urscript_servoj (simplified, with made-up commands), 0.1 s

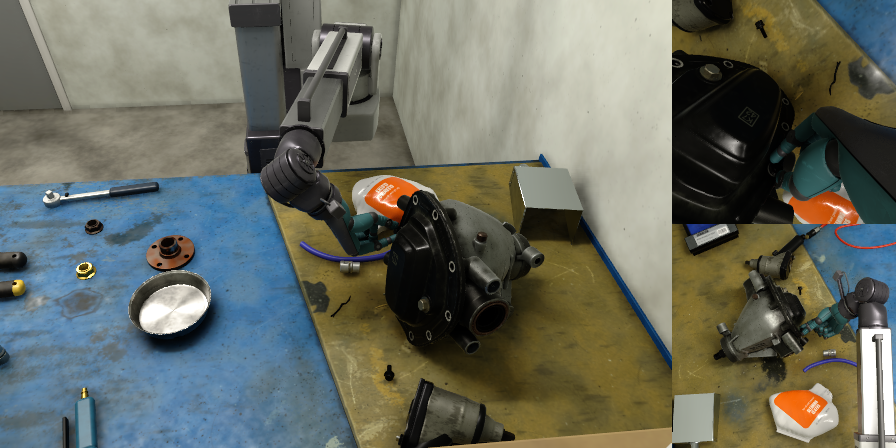R joints 103 98 231 42 -108 68, 63 -679 1056, 96 22 -20, -15 -21 -97, 0, tips 6 39 122, 25 53 121, 7 36 81, -8 30 75, -18 32 65. Torso joints 598. Camera -97 -1334 1703, 6 73 -69, 100 -8 0
servoj([1.8041, 1.7170, 0.231, 0.7385, -1.8824, 1.1913])
rq_move(255)
set_thumb([0.006, 0.039, 0.122])
set_index([0.025, 0.053, 0.121])
set_middle([0.007, 0.036, 0.081])
set_ring([-0.008, 0.030, 0.075])
set_little([-0.018, 0.032, 0.065])
set_torso([0.598])

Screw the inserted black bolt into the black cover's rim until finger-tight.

servoj([1.8033, 1.7173, 0.231, 0.7386, -1.8822, 1.1921])
set_thumb([0.016, 0.047, 0.121])
set_index([0.022, 0.045, 0.118])
set_middle([0.007, 0.035, 0.080])
set_ring([-0.008, 0.030, 0.074])
